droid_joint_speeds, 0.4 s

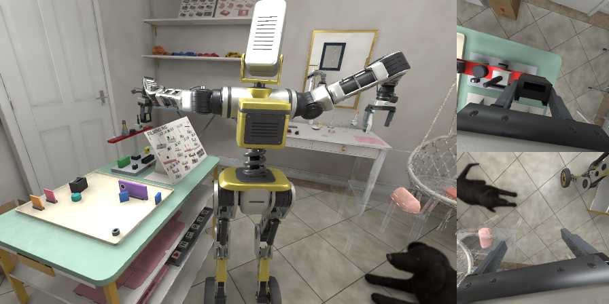R joints 29 129 -54 84 -54 78 143, 192 -649 339, 0 0 -100, 0 100 0, 110. L joints 84 52 -58 33 -124 92 48, 514 617 268, 7 20 -98, 95 -31 0, 58. Torso joints 445. Base. Camera -798 164 560, 93 -6 -37, -5 -100 4

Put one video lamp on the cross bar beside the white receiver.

[0.00, 0.00, 0.00, 0.00, 0.00, 0.00, 0.00, 0.00, -0.03, 0.01, 0.00, 0.01, 0.01, -0.02, 0.01, 0.57, 0.000, 0.000, 0.000, 0.000]
